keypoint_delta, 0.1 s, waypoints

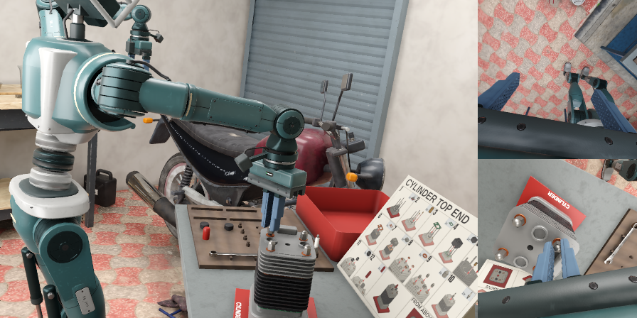R 109 381 958, 1 100 0, -71 0 71, 12. L -335 222 1822, 0 100 0, 57 0 -82, 110. Base. Camera 592, 3 26 97, 99 -12 0

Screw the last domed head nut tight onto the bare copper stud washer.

R498502505475500501525500495 L500499500 B500500500
